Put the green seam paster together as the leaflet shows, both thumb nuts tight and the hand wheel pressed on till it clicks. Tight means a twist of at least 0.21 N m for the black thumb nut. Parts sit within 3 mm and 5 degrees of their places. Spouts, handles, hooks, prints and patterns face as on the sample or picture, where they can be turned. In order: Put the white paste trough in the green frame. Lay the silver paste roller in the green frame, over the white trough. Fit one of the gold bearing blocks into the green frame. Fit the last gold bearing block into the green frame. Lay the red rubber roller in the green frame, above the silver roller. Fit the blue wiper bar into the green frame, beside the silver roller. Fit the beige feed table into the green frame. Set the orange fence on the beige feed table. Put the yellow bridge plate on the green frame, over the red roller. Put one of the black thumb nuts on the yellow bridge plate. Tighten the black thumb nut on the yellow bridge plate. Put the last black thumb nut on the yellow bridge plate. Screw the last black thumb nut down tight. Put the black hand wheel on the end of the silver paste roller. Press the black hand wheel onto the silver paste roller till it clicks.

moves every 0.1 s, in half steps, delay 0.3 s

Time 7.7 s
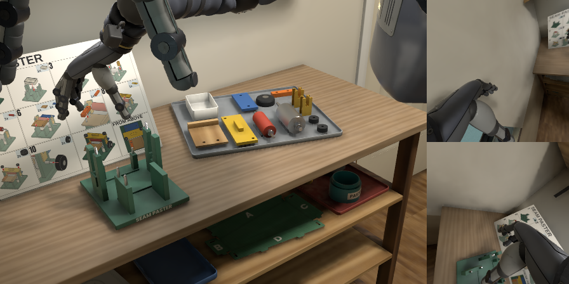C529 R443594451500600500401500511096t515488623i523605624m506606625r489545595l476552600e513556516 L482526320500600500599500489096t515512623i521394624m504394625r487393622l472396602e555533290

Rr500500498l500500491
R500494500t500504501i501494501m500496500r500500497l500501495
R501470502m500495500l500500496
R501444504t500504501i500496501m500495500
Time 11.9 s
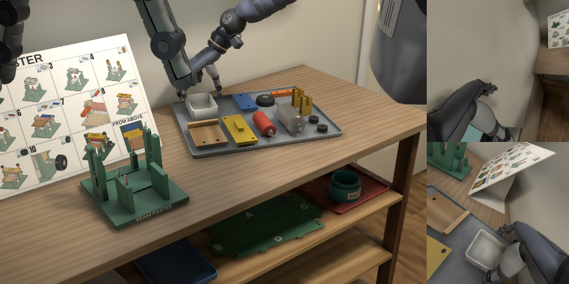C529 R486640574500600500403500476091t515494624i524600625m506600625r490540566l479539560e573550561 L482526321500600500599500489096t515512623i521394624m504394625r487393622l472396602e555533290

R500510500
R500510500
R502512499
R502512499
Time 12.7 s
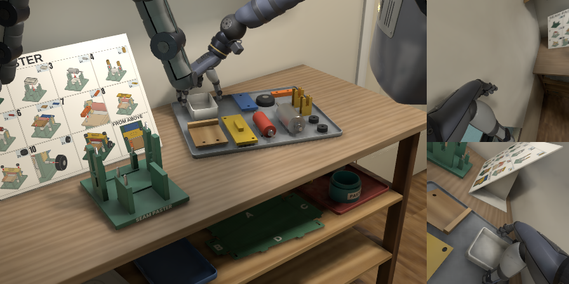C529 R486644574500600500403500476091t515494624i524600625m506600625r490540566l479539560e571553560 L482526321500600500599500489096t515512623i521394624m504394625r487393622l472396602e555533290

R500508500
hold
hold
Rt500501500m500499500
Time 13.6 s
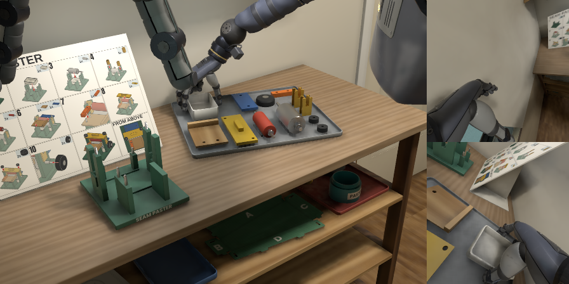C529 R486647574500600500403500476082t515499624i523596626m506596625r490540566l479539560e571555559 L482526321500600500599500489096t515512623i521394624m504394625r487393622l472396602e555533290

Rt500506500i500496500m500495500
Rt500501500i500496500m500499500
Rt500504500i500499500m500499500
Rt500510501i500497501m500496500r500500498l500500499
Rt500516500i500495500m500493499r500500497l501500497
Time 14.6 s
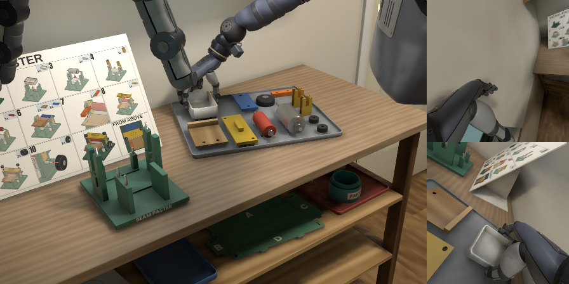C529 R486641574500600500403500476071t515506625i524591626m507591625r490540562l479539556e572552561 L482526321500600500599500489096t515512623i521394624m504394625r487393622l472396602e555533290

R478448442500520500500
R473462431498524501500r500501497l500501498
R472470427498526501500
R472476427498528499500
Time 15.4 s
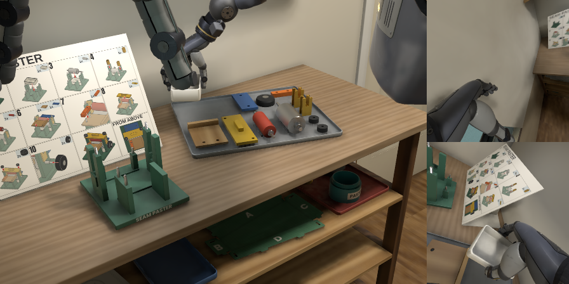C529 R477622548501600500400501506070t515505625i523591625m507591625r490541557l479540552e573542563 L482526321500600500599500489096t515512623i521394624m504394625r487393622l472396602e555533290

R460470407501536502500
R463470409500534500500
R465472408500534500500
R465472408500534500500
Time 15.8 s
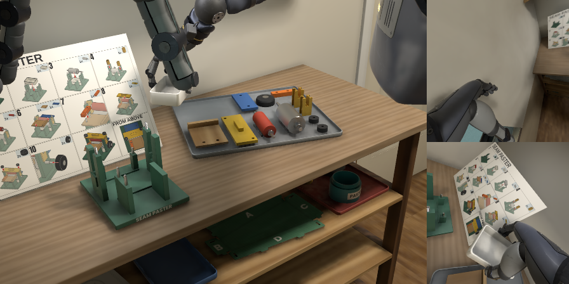C529 R468615528500600500405500532070t515506625i523591625m507591625r490542556l478542551e562551559 L482526320500600500599500489096t515512623i521394624m504394625r487393622l472396602e555533290

R465472408500534500500
R463470409500534500500e406522428
R464470406501534498500e404508423
R465470408501532498500e408508413
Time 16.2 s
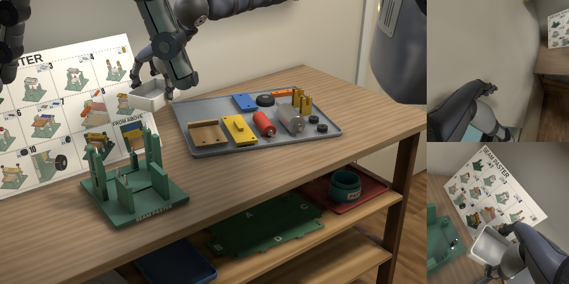C529 R461609508499600499417500555070t515506625i523591625m507591625r490542556l478542551e544561547 L482526321500600500599500489096t515512623i521394624m504394625r487393622l472396602e555533290

R466478412500532500500e419510410
R469488417500530500500e432508409
R476510434500524500500e452510422
R483536455500516500500
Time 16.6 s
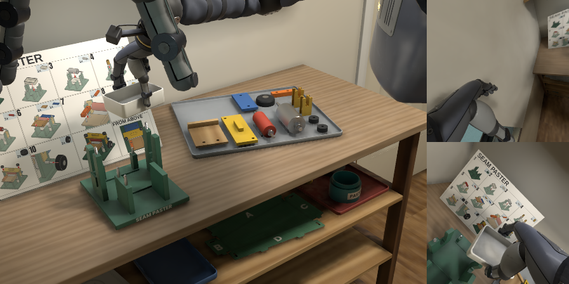C529 R452602486500600500435500576070t515506625i523591625m507591625r490542556l478542551e524563529 L482526320500600500599500489096t515512623i521394624m504394625r487393622l472396602e555533290

R492544477500508500500
R496538493
R500524500
hold
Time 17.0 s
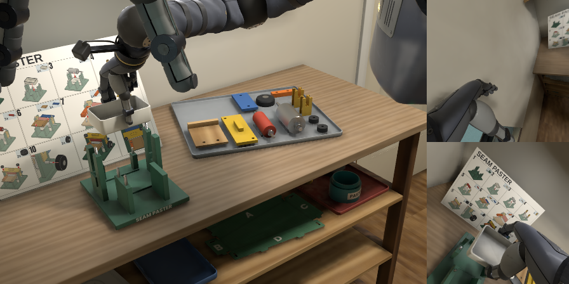C529 R449608477500600500444500583070t515506625i523591625m507591625r490542556l478542551e518566516 L482526320500600500599500489096t515512623i521394624m504394625r487393622l472396602e555533290

hold
R500502500
R500522500
R502544499499502498500
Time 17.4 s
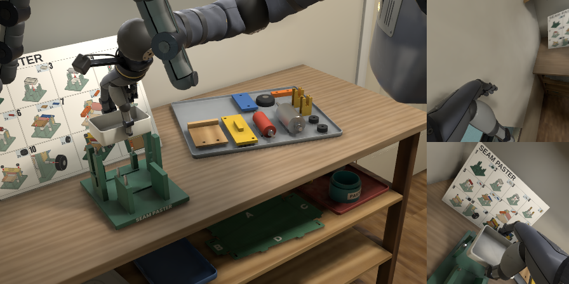C529 R449611477500600500444500583070t515506625i523591625m507591625r490542556l478542551e518567515 L482526320500600500599500489096t515512623i521394624m504394625r487393622l472396602e555533290

R502556499
R500560500
R500562500e508516492
R502560499
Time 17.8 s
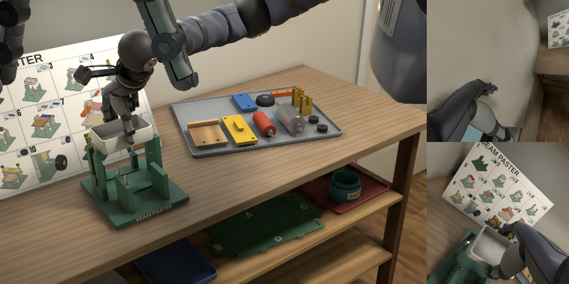C529 R449620477501600500444501583070t515506625i523591625m507591625r490542556l478542551e520570514 L482526320500600500599500489096t515512623i521394624m504394625r487393622l472396602e555533290

R502560499
R500560500
R501552502
R500538500
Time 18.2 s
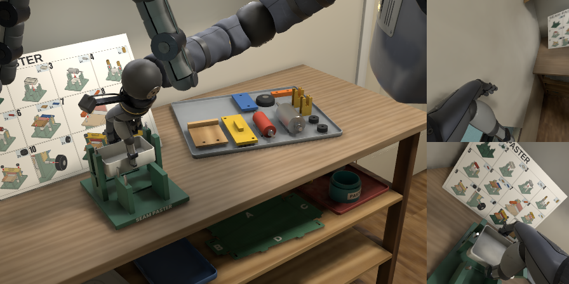C529 R449633476501600499444501583070t515506625i523591625m507591625r490542556l478542551e521575511 L482526320500600500599500489096t515512623i521394624m504394625r487393622l472396602e555533290

R502520499
R500504500
hold
hold
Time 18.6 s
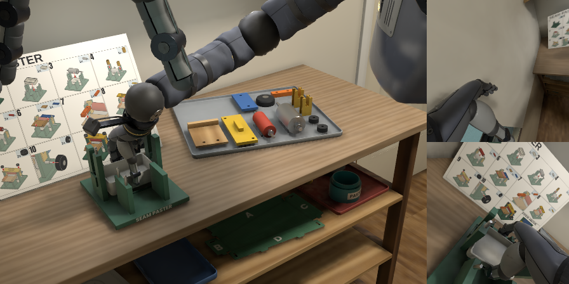C529 R449642476501600500444501583070t515506625i523591625m507591625r490542556l478542551e523578508 L482526320500600500599500489096t515512623i521394624m504394625r487393622l472396602e555533290

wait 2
R500502500
R500506500
R502508499t502515499i500493501m499492500r500501500
R500506500
R500504500
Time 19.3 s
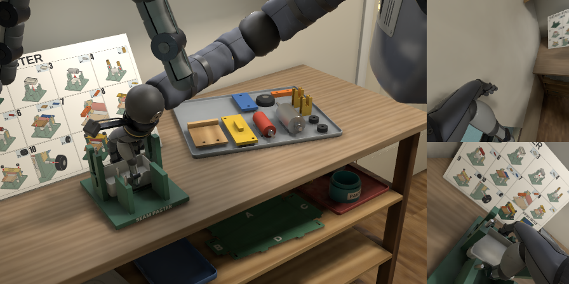C529 R449643477501600500444501583070t515506625i523591625m507591625r490542556l478542551e523578508 L482526320500600500599500489096t515512623i521394624m504394625r487393622l472396602e555533290

R502504499
R502504499
Rt500514499
hold
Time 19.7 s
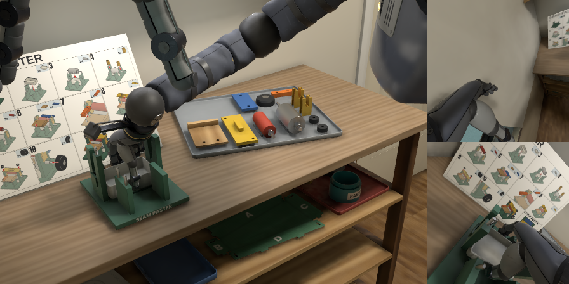C529 R449644477501600500444501583070t516506624i523592626m506591625r490543556l478542551e523578508 L482526320500600500599500489096t515512623i521394624m504394625r487393622l472396602e555533290

hold
R500502500t500507500i500496500m500496500
Rt501500500i500500501m500499500
Rt500499500i500502500m500502500
Rt500498500i500503500m500503500
Rt500497500i500504500m500504500
Rt500491500i500506500m500506500r500499502l500499501
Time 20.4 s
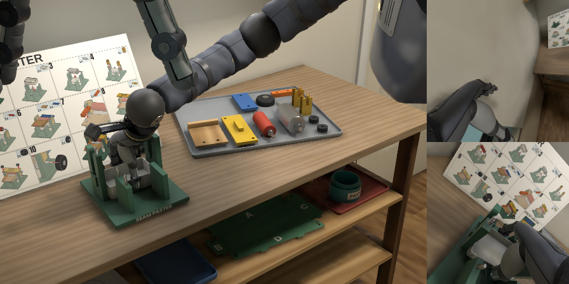C529 R449644477501600500444501583074t516504624i524593626m506593625r490543556l478542551e523578507 L482526320500600500599500489096t515512623i521394624m504394625r487393622l472396602e555533290

Rt499492500i500503500m500503500r500497503l501497503
Ri500500499r500498506l500499504
Rl500499503
Rr500500503l500501504
R500484500r500500502l501499504
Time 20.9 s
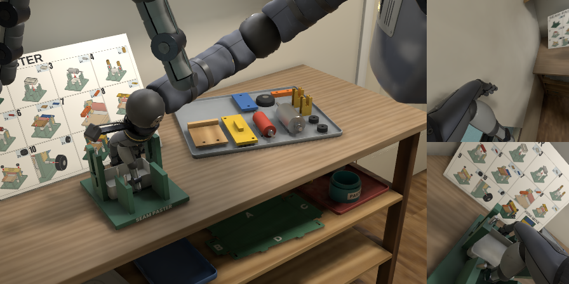C529 R449644477501600499444501583087t516496624i524599626m506598625r490541558l479540553e523578507 L482526320500600500599500489096t515512623i521394624m504394625r487393622l472396602e555533290

R500460500r500500502l501499504e494484516
R500436500r500500502e492476523
R501418502r500500502e488472524
R501414502r500500502e487470522
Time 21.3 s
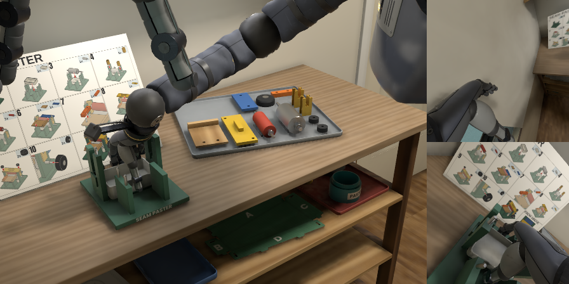C529 R449642476501600499444501583087t515495624i524597625m506598625r490540563l479539558e522577509 L482526320500600500599500489096t515512623i521394624m504394625r487393622l472396602e555533290

R500420500
R500436500
R500458500
R500476500
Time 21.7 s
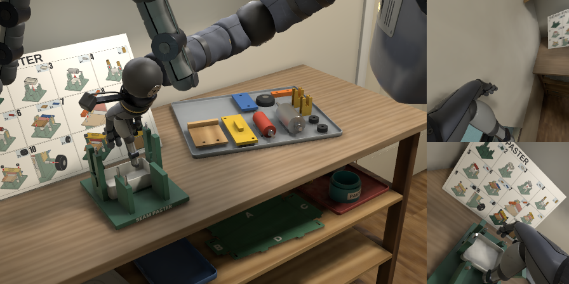C529 R449623477500600499444501583087t515495624i524597625m506598625r490540566l479539559e520571514 L482526320500600500599500489096t515512623i521394624m504394625r487393622l472396602e555533290

hold
hold
hold
Re507512494
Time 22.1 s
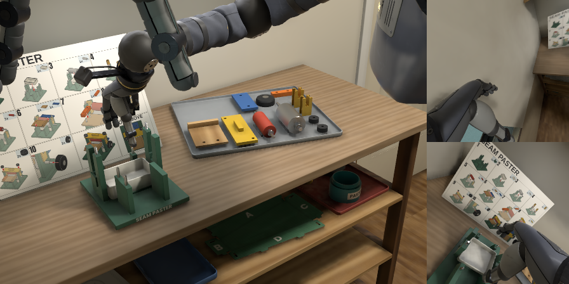C529 R449616476501600499444501583087t515495624i524597625m506598625r490540566l479539559e519569514 L482526320500600500599500489096t515512623i521394624m504394625r487393622l472396602e555533290

Re518536481
Re525554468
R500500500e529558461
Re529554455
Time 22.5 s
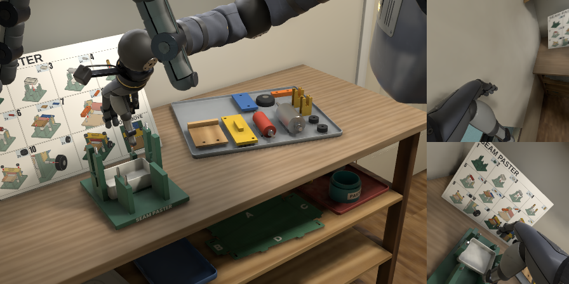C529 R449616477501600499444501583087t515495624i524597625m506598625r490540566l479539559e521572512 L482526320500600500599500489096t515512623i521394624m504394625r487393622l472396602e555533290

Re528550451
Re529546446
Re527542441
Re528536436
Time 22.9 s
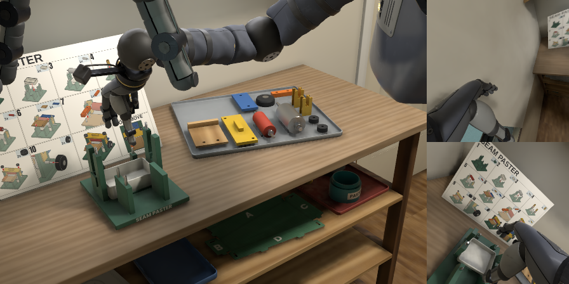C529 R449616477501600499444501583087t515495624i524597625m506598625r490540566l479539559e527584503 L482526320500600500599500489096t515512623i521394624m504394625r487393622l472396602e555533290

Re527532432
Re526526429
R499500498e523520425
Re522512421
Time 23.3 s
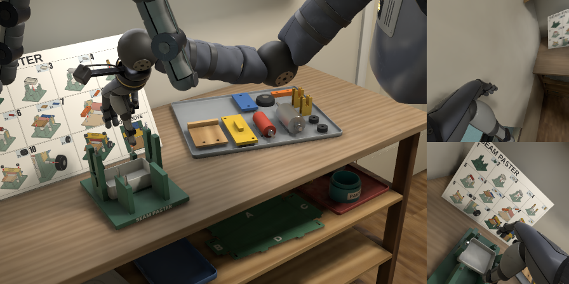C529 R449616477501600499444501583087t515495624i524597625m506598625r490540566l479539559e532592489 L482526320500600500599500489096t515512623i521394624m504394625r487393622l472396602e555533290

R500500500e516506444
Re508502477
hold
hold
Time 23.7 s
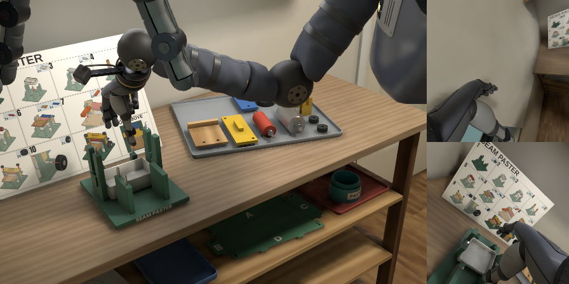C529 R449616476501600499444502583087t515495624i524597625m506598625r490540566l479539559e537595474 L482526320500600500599500489096t515512623i521394624m504394625r487393622l472396602e555533290

hold
R505476505500498500500t500505500i500494500m500496500e494498524
R515456510500494500500t500506500m500490500e490498548
R534460524500488500500t500506500i500494500m500495500e509508564
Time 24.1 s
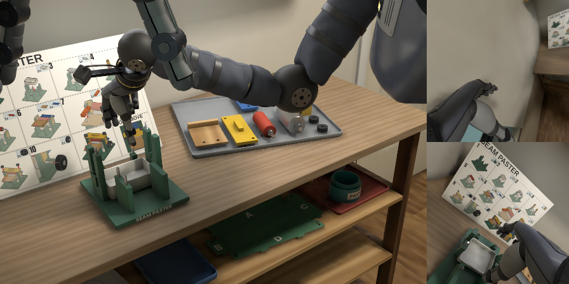C529 R449616477501600499444501583087t515495624i524597625m506598625r490540566l479539559e537595474 L482526321500600500599500489096t515512623i521394624m504394625r487393622l472396602e555533290

R554480537500482500500t500506500i500494500m500495500e536522563
R569500549498476501500i500496501
R579514555498472501500t500518500i500490500m500491499r500500498l500501498
R582520556500470500500t500507500i500496500m500497499r499500500l500501500e595534553
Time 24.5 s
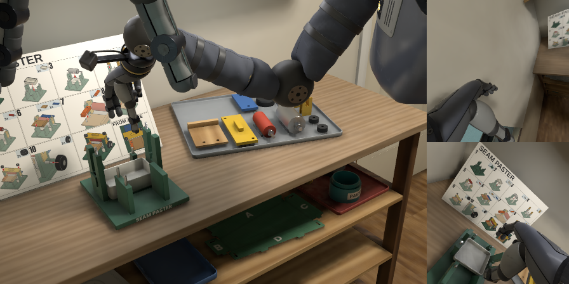C529 R454609480501600500439500579074t516502624i524591625m506591625r490540566l479539559e540597486 L482526320500600500599500489096t515512623i521394624m504394625r487393622l472396602e555533290

R582522558500470500500t500499500i500501500m501500500r500500501l500500501e599526552
R582522558500470500500m500503501r500500501
R582522558499470498500
R582524558499472498500
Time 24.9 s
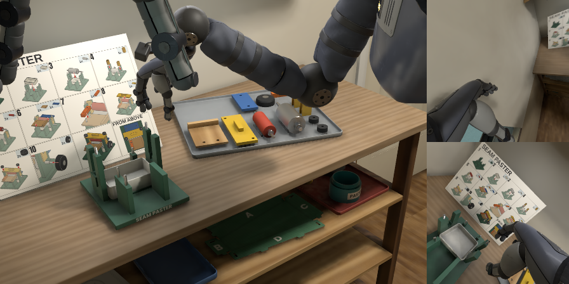C529 R471612492500600499424500564056t516513624i524583625m506585625r490540565l479540559e560605498 L482526320500600500599500489096t515512623i521394624m504394625r487393622l472396602e555533290

R582524558500472500500
R582522558500470500500
R582520558500470500500
R580522557500472500500
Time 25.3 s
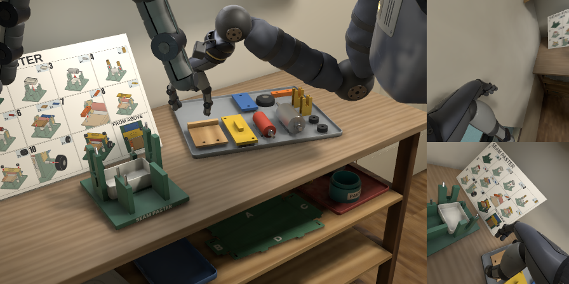C529 R491618507501600500410501543065t515507624i524587626m506587626r490540566l479539560e584604512 L482526321500600500599500489096t515512623i521394624m504394625r487393622l472396602e555533290

R582522556500472500500
R582522558500470500500
R582522558500470500500
R582524556500472500500
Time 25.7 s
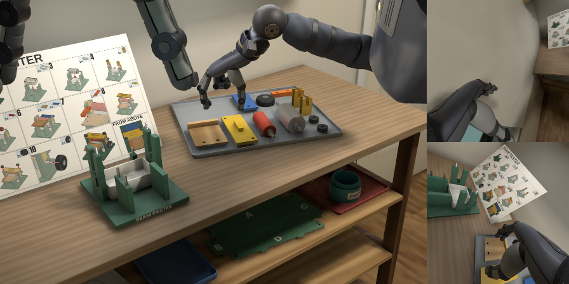C529 R507622518500600500403500525065t515507624i524587626m506587626r490540566l479539560e610592524 L482526321500600500599500489096t515512623i521394624m504394625r487393622l472396602e555533290

R582524556500472500500
R582524556500470500500e564418514
R582522556500472500500e552452486
R574520552500474500500e539486469
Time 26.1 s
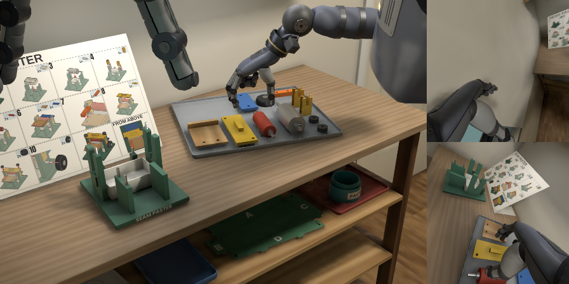C529 R527627532500600500400500500065t515507624i524587626m506587626r490540566l479539560e630572532 L482526320500600500599500489096t515512623i521394624m504394625r487393622l472396602e555533290

R564516545500478500500e525506464
R546512531500482500500e512518468
R528510519499488498500e503524472
R513516509e496526478
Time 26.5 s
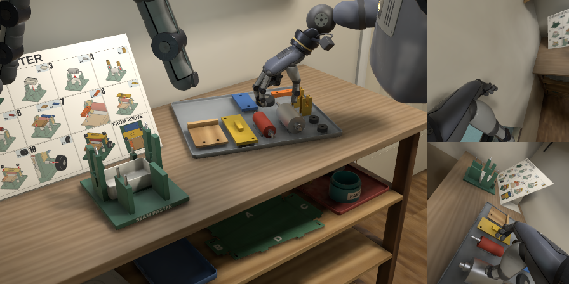C529 R543631544500600500402500481065t515507624i524587626m506587626r490540566l479539560e639567527 L482526320500600500599500489096t515512623i521394624m504394625r487393622l472396602e555533290

R502522501500498500500e493524483
R499516498e495516489
hold
hold
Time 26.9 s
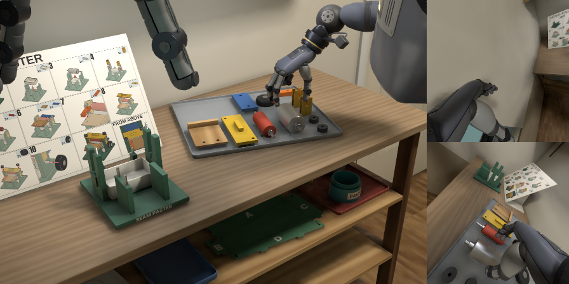C529 R547634546500600500403500475065t515507624i524587626m506587626r490540566l479539560e639572522 L482526320500600500599500489096t515512623i521394624m504394625r487393622l472396602e555533290

R500516500
R500532500
R500538500
R500534500
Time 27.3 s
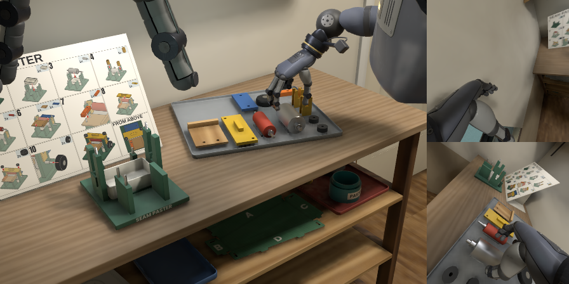C529 R547636546500600500403500475065t515507624i524587626m506587626r490540566l479539560e639573521 L482526320500600500599500489096t515512623i521394624m504394625r487393622l472396602e555533290

R501528502
R500522500
R500512500
R500504500
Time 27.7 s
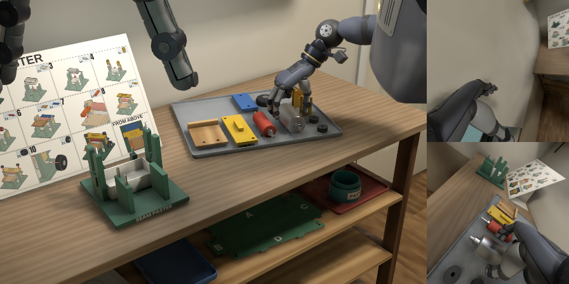C529 R547644546500600500403500475065t515507624i524587626m506587626r490540566l479539560e637576520 L482526321500600500599500489096t515512623i521394624m504394625r487393622l472396602e555533290

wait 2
Rt500505500i500496500m500495500
hold
Rt500505500i500496500m500495500
Rt500504500i500496500m500495500
